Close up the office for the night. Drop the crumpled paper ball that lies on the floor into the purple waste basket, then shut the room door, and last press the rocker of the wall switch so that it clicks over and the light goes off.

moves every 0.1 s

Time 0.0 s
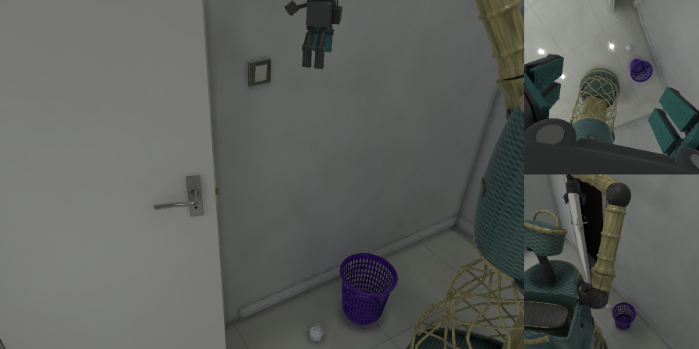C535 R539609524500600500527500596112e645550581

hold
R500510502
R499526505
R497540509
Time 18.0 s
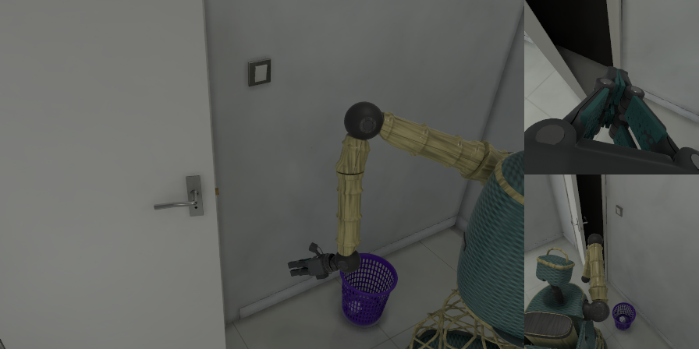C535 R532814541424554536558532575000e581666552

R462471472506498511500e499503500
R461471473506498511500e499501492
R462471472506498511500e498505496
R462470471506498511500e498504493
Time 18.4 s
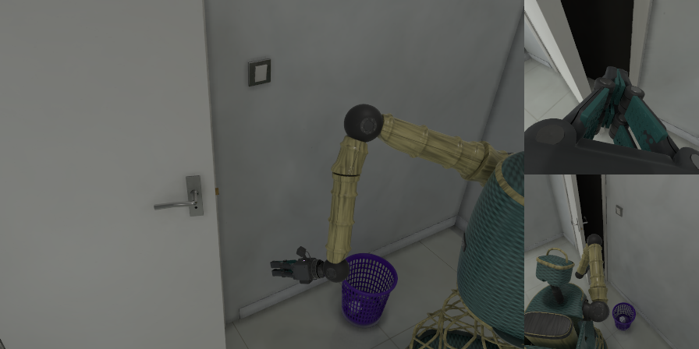C535 R518802530417540538552534579000e581668551

R462471472506497510500e497507494
R462471471506497510500e496510496
R462471472506498511500e496512499
R462471473506498511500e496513497
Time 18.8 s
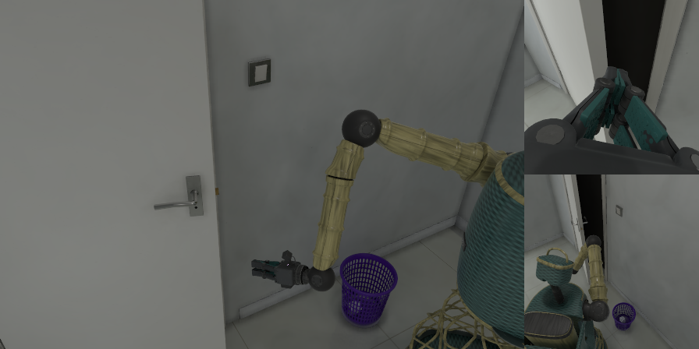C535 R499788516410521539544534583000e579671549

R462471472506497511500e496511490
R461470473506497510500e495515494
R459469479506497511500e496514497
R457469486506497511500e495519503
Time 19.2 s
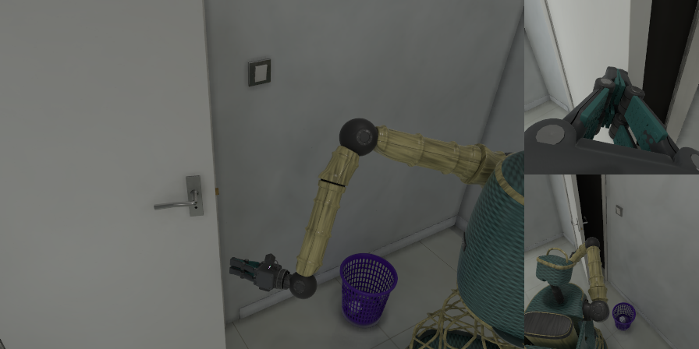C535 R483776506407506537537533587000e577677546

R456468493507497511500e497513502
R457469501506497511500e498508495
R459471506506497510500e499504491
R465475510505498508500e499504495
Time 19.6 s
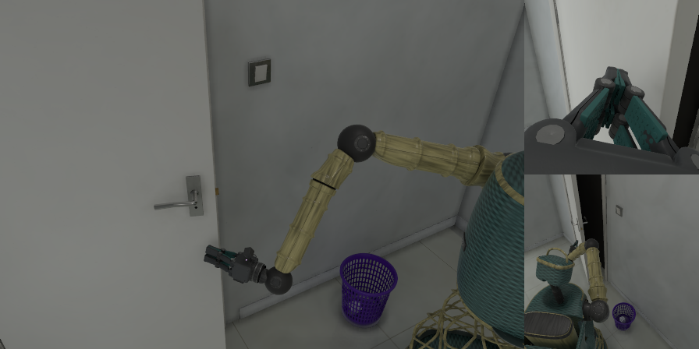C535 R462761506407486534529529591000e576682545

R477484516503501505500
R488493522502505502500
R494499525501507501500
R495501528500507500500
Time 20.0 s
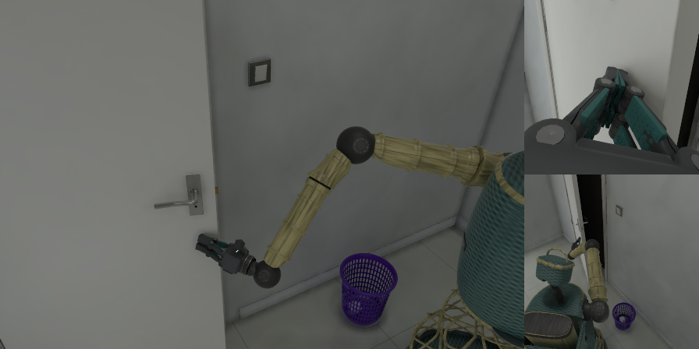C535 R457758515411482541535528589000e576684545

R493501535500508500500
R492501539500510500500
R492500538499511500500
R491499537499510500500
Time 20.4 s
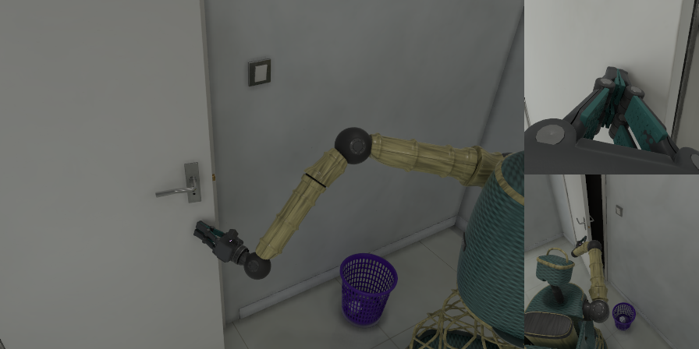C535 R453758532418482554548529583000e575687550

R490500537500510500500
R489501536500510500500
R488500537500511500500
R487500537500511500500
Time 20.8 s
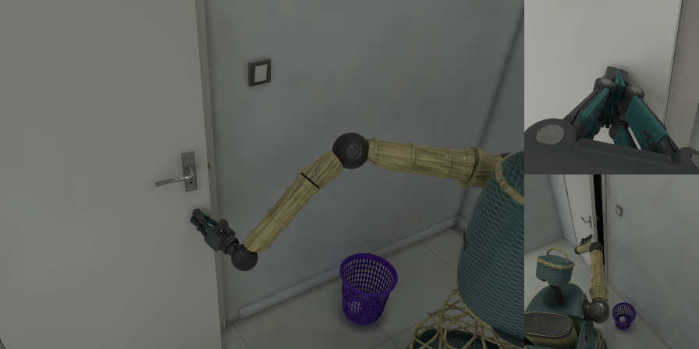C535 R447758548427482566561528574000e574693553

R486499536500510500500
R486500535500510500500
R486499532500510500500
R487500529500508500500
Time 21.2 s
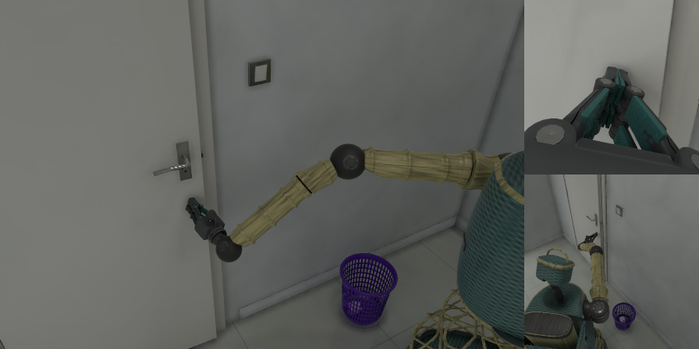C535 R441758563439482577572529564000e573703553

R489500522500504500500
R492499515
R494499511500500500500
R494499510
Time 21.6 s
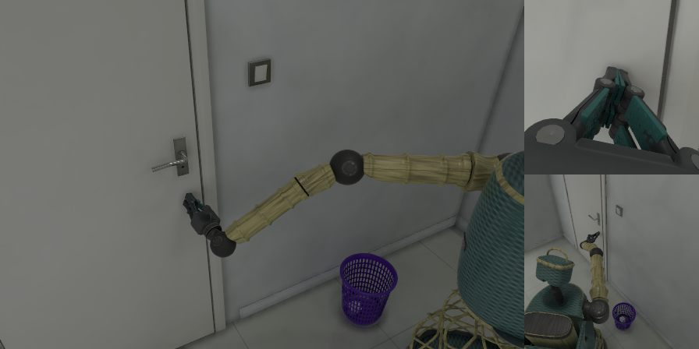C535 R438758568441483579573528562000e573709553

R491499515
R489499517
R490499516
R498500501500500500510
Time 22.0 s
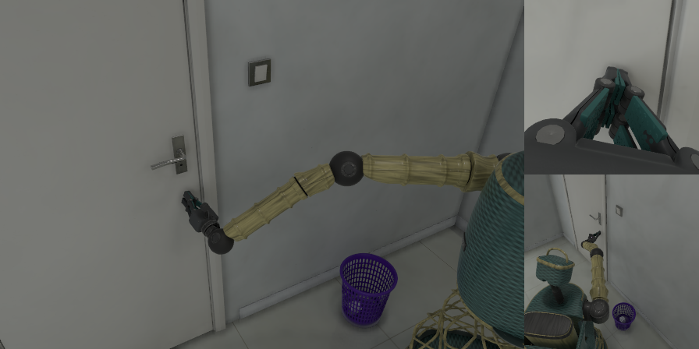C535 R436758572441484579574528561000e573711554

R500500500500500500505
hold
R500500501
hold
R499500501
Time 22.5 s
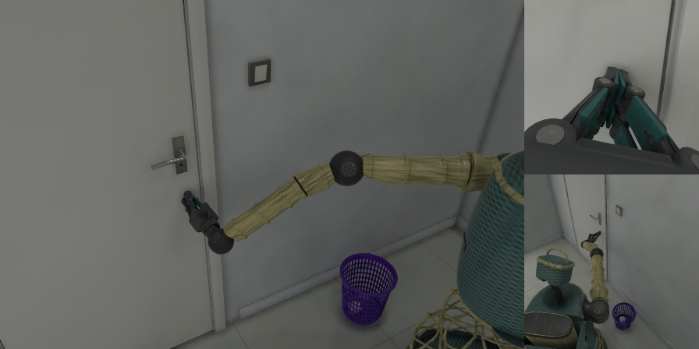C535 R436758572441484579574528561000e573710554

R498500504
R496500508
R494500512
R492500515
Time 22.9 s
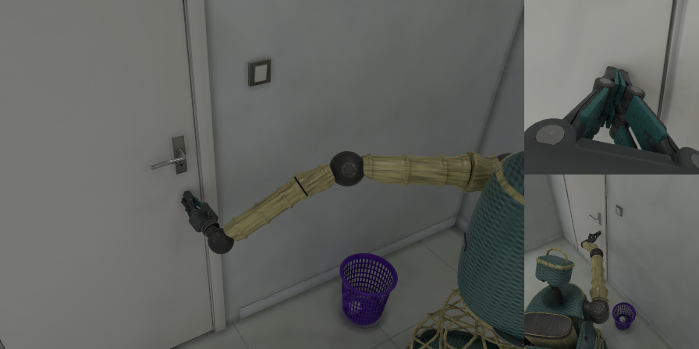C535 R436758572441484579574528561000e573711554

R492500515
R492500516
hold
hold
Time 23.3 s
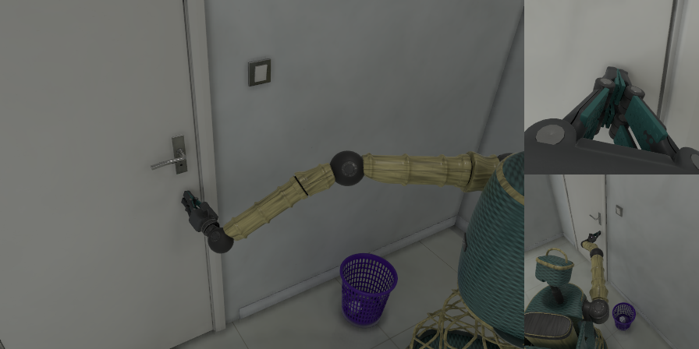C535 R436758572441486579574528561000e573711554

R500499502
R509497489503500501500
R520488479505501497500
R526477475507502492500
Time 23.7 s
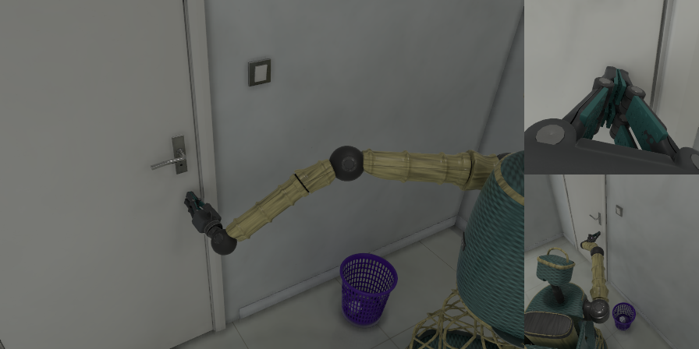C535 R441756569441484579575525561000e573704555

R526470484508503488500
R526467493509504486500
R526464499510505485500
R526462501510506485500
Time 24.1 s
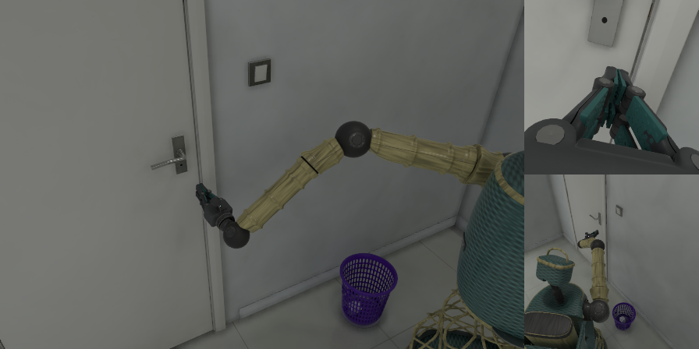C535 R452743564442485580581501559000e577682557

R526462503510506485500
R526463505510505485500
R525463504510505485500
R525462504510505485500
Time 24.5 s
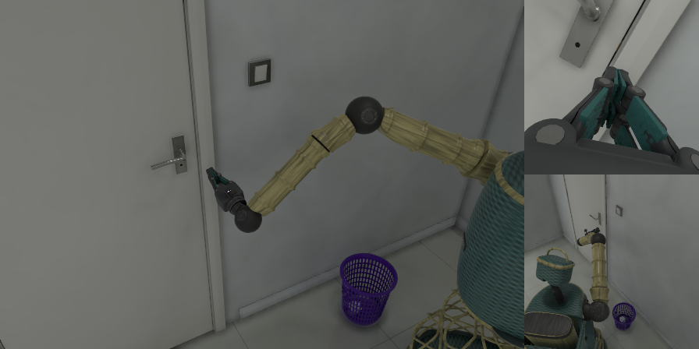C535 R463726566444485581582474551000e583662558

R525462503510505485500e519460502
R526462504510506485500
R526462504510506484500
R526462503510505484500
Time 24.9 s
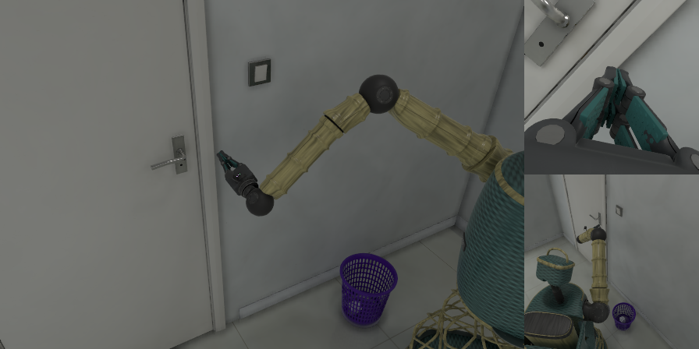C535 R473710569446485583576448539000e592645558

R526463502510505485500
R525463504510505485500
R525463504510505485500
R525462503510505485500
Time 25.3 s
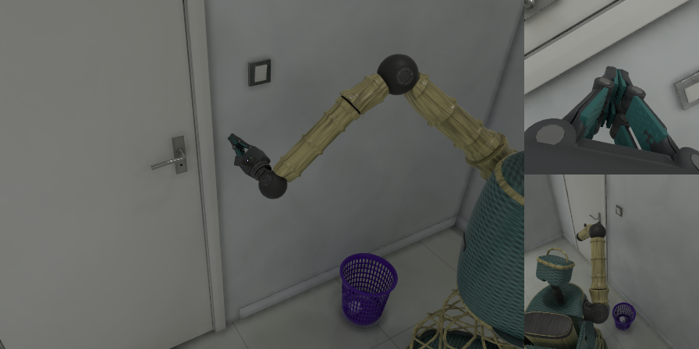C535 R484694571448484584564427525000e603629556

R525462503510505485500e527469495
R525463504510505485500e527470496
R525464505510505485500e528471494
R525463504510505485500e530472492
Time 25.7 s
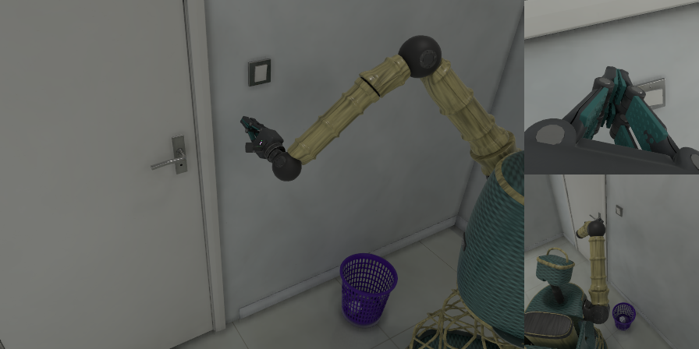C535 R495678573450482585546412508000e615615554

R524463504509505485500e530474492
R524463504509505486500e531475492
R525464504510505486500e532476491
R523465504510505486500e531479491
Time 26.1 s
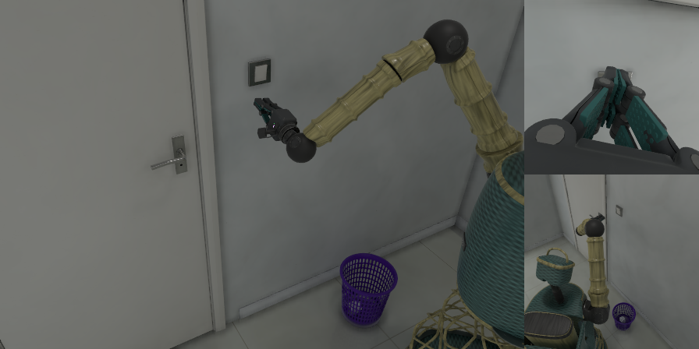C535 R506662575452480585525404492000e629604550

R520469504508504487500
R516477503506503490500
R508487501503502495500
R502496499501501499500
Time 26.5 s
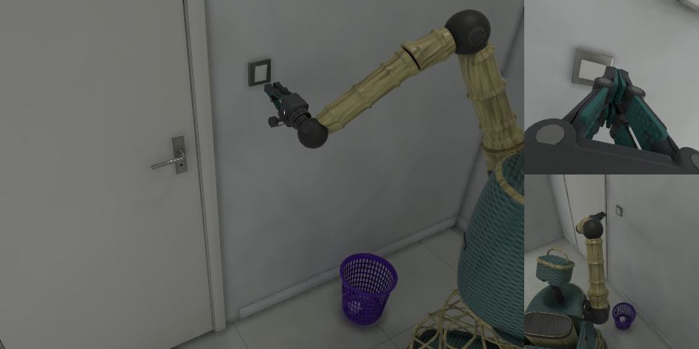C535 R513651576452479585510402482000e639598548

hold
hold
R498497515
R496494531
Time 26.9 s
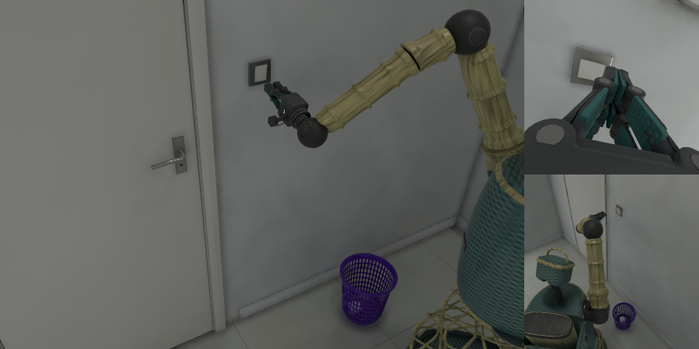C535 R512651578453479586510402481000e639598549

R496492544
R496490546e504500527
R493492540e501502525
R491496532e497504519
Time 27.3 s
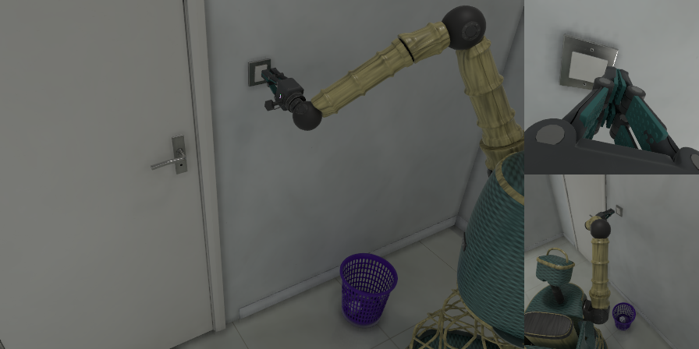C535 R510647597453479586510402482000e640598559

R491498523
R493499516
R494500512
R493500511
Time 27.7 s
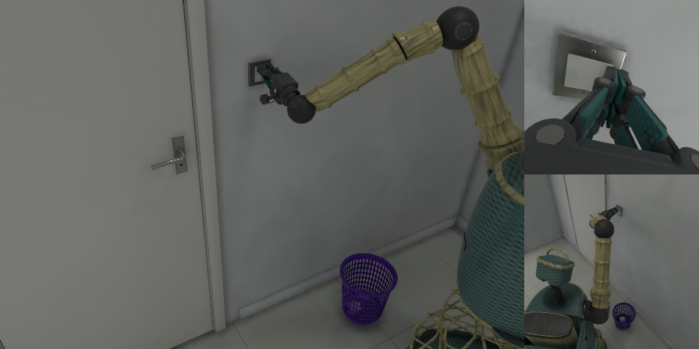C535 R506647606453479586510402481000e638600564

R494500510
R496499508
R497500506
hold
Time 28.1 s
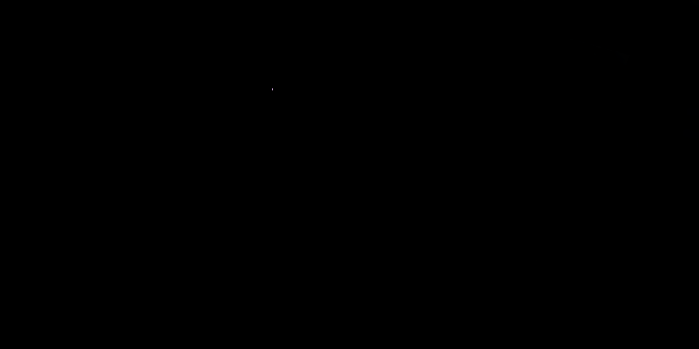C535 R504647608453479586510402481000e637601565

hold
R505500490
R513502475500500500540
R520505461500500500540e510492482
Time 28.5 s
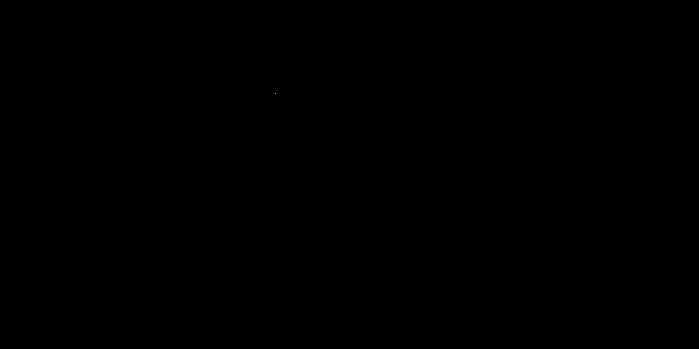C535 R508648601453479585510402482004e639599562

R523507455500500500540e510492480
R521510461500500500540e507493480
R517510469500501500540e504495483
R510507481500501500540
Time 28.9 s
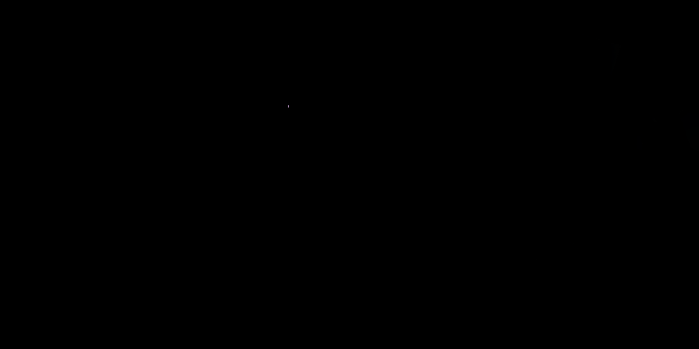C535 R517652586453479585510402481077e642596554

R504503493500500500540
R500500500500500500522
hold
hold
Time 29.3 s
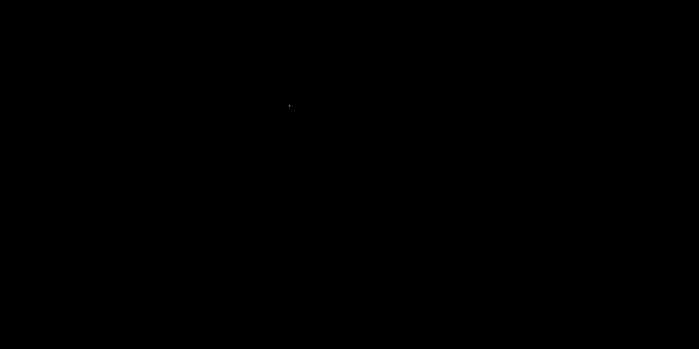C535 R517652585453479585510402481112e642596553

hold
R501499499
hold
hold
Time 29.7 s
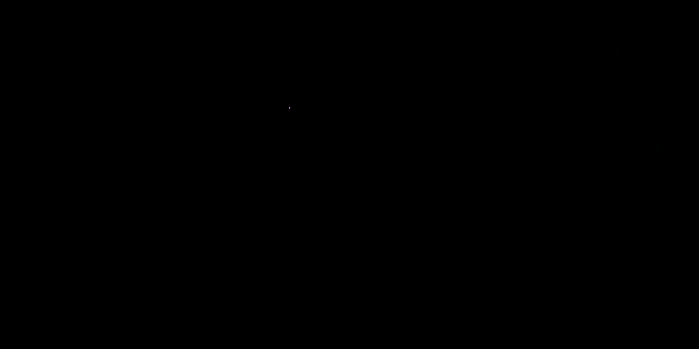C535 R517652585453479585510402481112e643596553

hold
hold
hold
hold
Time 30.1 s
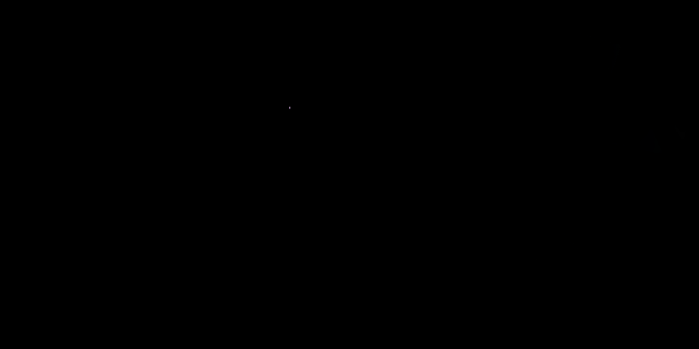C535 R517652585453479585510402481112e643596553

hold
hold
hold
hold
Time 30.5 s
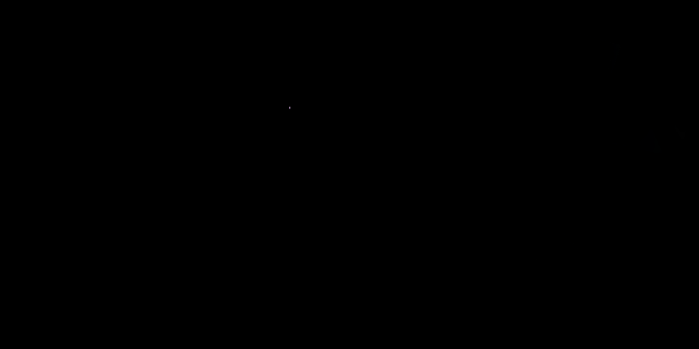C535 R517652585453479585510402481112e643596553

done
